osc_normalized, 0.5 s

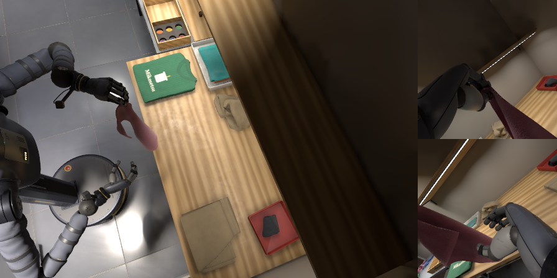R 449 -159 1050, 46 88 -14, 89 -46 0, 44, tips 15 18 124, 21 76 125, 4 77 125, -13 77 122, -27 79 110. L 544 2 1277, 59 -42 -69, -57 40 -72, 0, tips 16 -47 121, 21 -57 125, 3 -56 124, -13 -52 122, -27 -54 109. Base. Camera 632 -485 2136, 18 27 -95, 93 -37 7

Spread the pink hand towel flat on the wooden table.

[0.000, 0.000, 0.000, 0.000, 0.000, 0.000, 0.10, 0.000, 0.000, 0.000, 0.000, 0.000, 0.000, 0.000, 0.000, 0.000, 0.000, 0.000, 0.000, 0.000, 0.000, 0.000, -0.064, -0.010, 0.001, 0.006, -0.003, -0.304, 1.00, 0.000, 0.000, 0.000, 0.000, 0.000, 0.000, 0.000, 0.000, 0.000, 0.000, 0.000, 0.000, 0.000, 0.000, 0.000, 0.000, 0.000, 0.000]
